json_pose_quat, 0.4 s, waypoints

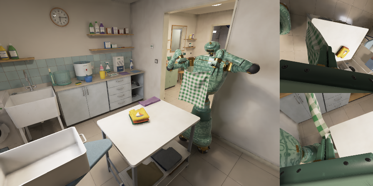R 399 -100 1311, 10 66 -74, 99 -15 0, 2. L 395 190 1293, 39 -8 -92, 92 -1 39, 2. Base. Camera 1722 728 1637, -57 -72 -40, -78 62 -2
{"right": {"position": [0.399, -0.100, 1.311], "rotation": [0.234, -0.707, -0.609, -0.271], "gripper": 0.002}, "left": {"position": [0.395, 0.190, 1.293], "rotation": [0.168, 0.700, 0.684, 0.116], "gripper": 0.002}, "base": [0.000, 0.000, 0.000]}

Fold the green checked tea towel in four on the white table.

{"right": {"position": [0.396, -0.099, 1.300], "rotation": [0.230, -0.715, -0.600, -0.274], "gripper": 0.000}, "left": {"position": [0.393, 0.192, 1.304], "rotation": [0.161, 0.687, 0.693, 0.150]}}
